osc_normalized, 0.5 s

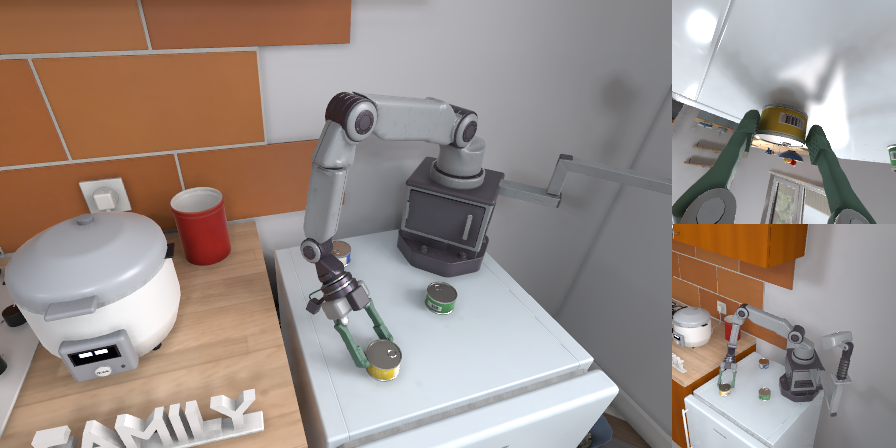R 410 -25 33, 17 66 -74, -97 24 -1, 59. Camera 853 119 627, -74 -38 -56, -47 88 2

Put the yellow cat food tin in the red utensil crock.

[0.004, -0.004, 0.075, 0.000, 0.000, 0.000, 0.04]
